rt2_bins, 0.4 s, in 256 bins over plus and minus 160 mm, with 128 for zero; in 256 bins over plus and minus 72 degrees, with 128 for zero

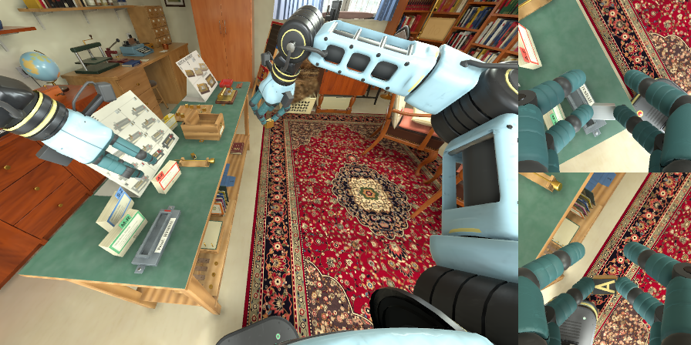R 597 -187 332, 46 9 -88, 19 -98 0, 32, tips 19 -24 131, 19 24 131, -19 18 131, -19 -17 131. L 474 139 331, 30 -36 -88, -77 -63 0, 32, tips 19 24 131, 19 -24 131, -19 -19 131, -19 16 130. Base. Head -18 45. Camera 144 -16 571, 67 -22 -71, -30 -95 1

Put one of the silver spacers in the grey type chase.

0 127 127 129 128 128 128 181 128 128 128 128 128 128 128 128 128 128 128 128 127 127 129 128 128 128 181 128 128 128 128 128 128 128 128 128 128 128 128 139 93 133 128 128
